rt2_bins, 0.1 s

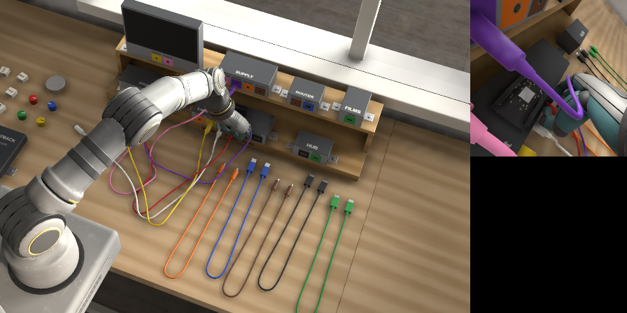R 577 -186 819, 9 26 -96, 0 -96 -27, 0, tips 12 32 91, 15 50 93, 6 37 55. Base. Camera -334 -520 2160, 53 19 -83, 38 -92 4

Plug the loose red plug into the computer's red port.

0 128 128 128 128 128 128 220 128 126 129 127 129 129 128 128 129 128 128 128
